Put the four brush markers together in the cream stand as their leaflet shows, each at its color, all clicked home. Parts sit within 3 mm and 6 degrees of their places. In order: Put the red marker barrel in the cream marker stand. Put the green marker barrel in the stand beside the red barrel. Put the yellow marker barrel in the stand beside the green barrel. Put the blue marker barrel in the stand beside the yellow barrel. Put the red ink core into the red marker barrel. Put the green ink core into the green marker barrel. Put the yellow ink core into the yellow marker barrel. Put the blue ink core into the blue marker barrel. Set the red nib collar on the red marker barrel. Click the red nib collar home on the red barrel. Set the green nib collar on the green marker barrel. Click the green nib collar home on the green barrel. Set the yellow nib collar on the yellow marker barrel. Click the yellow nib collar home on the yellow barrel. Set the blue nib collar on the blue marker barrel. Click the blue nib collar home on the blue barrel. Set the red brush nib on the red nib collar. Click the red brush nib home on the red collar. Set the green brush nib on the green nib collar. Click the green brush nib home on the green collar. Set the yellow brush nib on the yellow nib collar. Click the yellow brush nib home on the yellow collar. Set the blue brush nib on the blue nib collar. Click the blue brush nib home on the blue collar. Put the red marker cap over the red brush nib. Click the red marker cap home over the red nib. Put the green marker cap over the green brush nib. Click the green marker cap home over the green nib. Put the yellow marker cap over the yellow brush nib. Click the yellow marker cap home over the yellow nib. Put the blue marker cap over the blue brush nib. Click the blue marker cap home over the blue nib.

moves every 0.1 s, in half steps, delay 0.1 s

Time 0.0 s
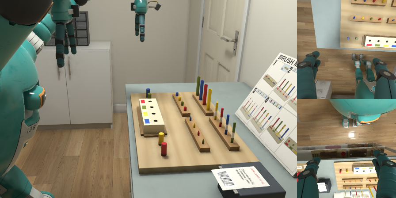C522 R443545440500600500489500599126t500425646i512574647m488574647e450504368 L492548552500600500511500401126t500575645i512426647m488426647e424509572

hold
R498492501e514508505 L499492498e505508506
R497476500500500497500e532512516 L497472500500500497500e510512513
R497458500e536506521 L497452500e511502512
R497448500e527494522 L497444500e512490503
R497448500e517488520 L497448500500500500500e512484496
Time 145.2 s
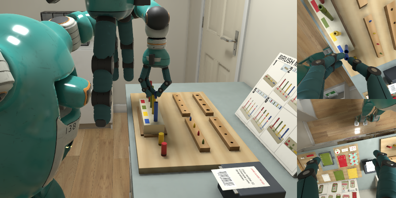C522 R490531335500600500503500600126t500425646i512574647m488574647e438508293 L508580466500600500591500459009t500511645i512488645m488482647e487518537

L502508503
L503508500
L502510499
L500512500
L500512500
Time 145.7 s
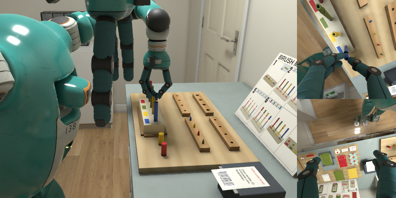C522 R490531335500600500503500600126t500425646i512574647m488574647e438508293 L508583466500600500591500459009t500511645i512488645m488482647e488519537

L500512500
L498510501
L498506501
L500504503
L500504503
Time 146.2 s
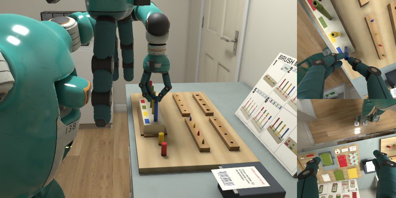C522 R490531335500600500503500600126t500425646i512574647m488574647e438508293 L508585466500600500591500459009t500511645i512488645m488482647e488520537

hold
hold
hold
Lt500499499i500502499
L500498500t500499500i500501500
Lt500502500i500498500m500498500
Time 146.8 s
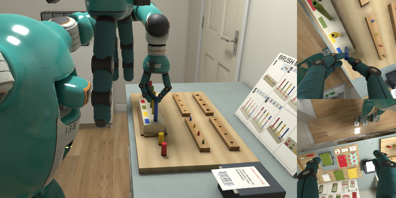C522 R490531335500600500503500600126t500425646i512574647m488574647e438508293 L508586466500600500591500459009t500511645i512488645m488482647e488520538

Lt500503500i500497500m500497500
L500498500t500504500i500496500m500495500
L500494500t500509500i500493500m500494500
L500488500i500494501m500497500
L498482501m500501500
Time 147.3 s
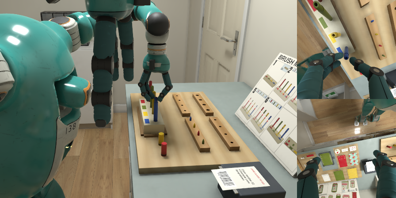C522 R490531335500600500503500600126t500425646i512574647m488574647e438508293 L508584466500600500591500459023t500519645i512482646m488477647e487519538

L494480505t500503500
L487484510
L482490516i500499500
L479498518
L484504512
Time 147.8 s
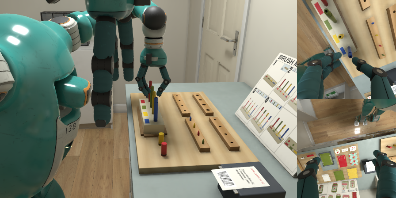C522 R490531335500600501503500600126t500425646i512574647m488574647e438508293 L504581470501600500591500459026t500522645i512480646m488479647e484518541

L494508505
L498512501
L500514500
L498516501
L498520504
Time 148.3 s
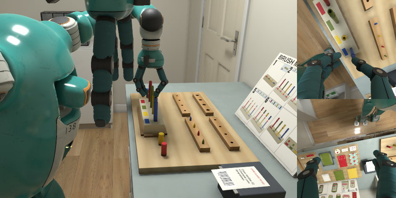C522 R489531335500600501503499600126t500425646i512574647m488574647e438507293 L504583470501600500591499459024t500520644i512479646m488479647e483518542

L498524504
L495526504t500503502
L494526505t500504503
Lt500505504
L497516502t500506504
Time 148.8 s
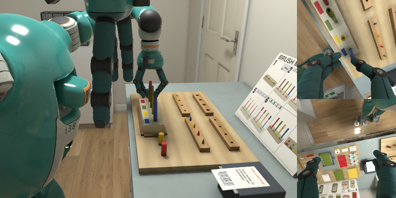C522 R489531335500600501503499600126t500425646i512574647m488574647e438507293 L504583470503600499591497459022t500519643i512479646m488479647e482519542

L497506502t500507504
R501498502 L498498501t500507504
L502490499t500506503
L510488493t500504502
L518490487t500499500
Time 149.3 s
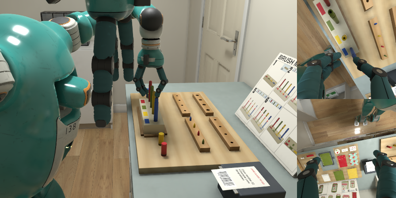C522 R490531335500600500503500600126t500425646i512574647m488574647e438508293 L504581470501600500591499459030t500526648i512479646m488479647e484518541

L518498484t500497498
L518502484t500496498
hold
L503500498
L500500500
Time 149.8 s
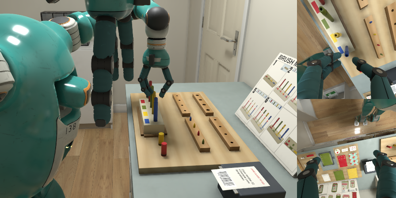C522 R489531335500600500503500600126t500425646i512574647m488574647e438508293 L508581467500600500591500459026t500522646i512479646m488479647e487519538

hold
L502502499t500495500i500503501m500505500
L502512499t500494500i500504501e502500499
L502522499t500494500i500505500m500505500e503502498
L502524499t500494500i500506500m500505500
L500518500t500494500i500506500m500505500
L500512500t500494500i500506500m500505500
